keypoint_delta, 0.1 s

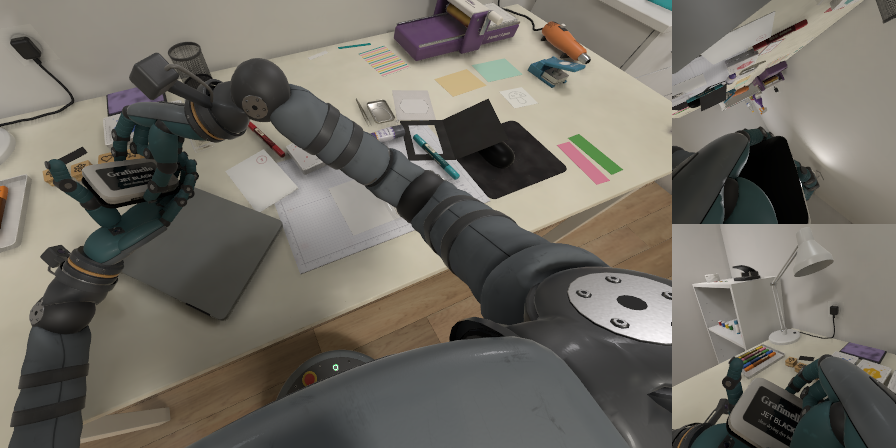R -273 297 248, -56 69 -45, -74 -18 65, 38, tips 16 10 124, 13 82 125, 7 45 63, -10 43 56, -22 41 51. L -278 276 258, 17 -84 52, -62 -50 -61, 96, tips 15 20 118, 22 -117 117, 4 -116 119, -13 -120 113, -28 -110 98. Camera 497, 0 87 50, 100 0 0

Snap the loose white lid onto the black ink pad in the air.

R502495502490498509513504490t500524497i504476497m500500500r499499500l500500500 L500499500500500501500500500t500502499i500498499m500497498r500498499l500498499
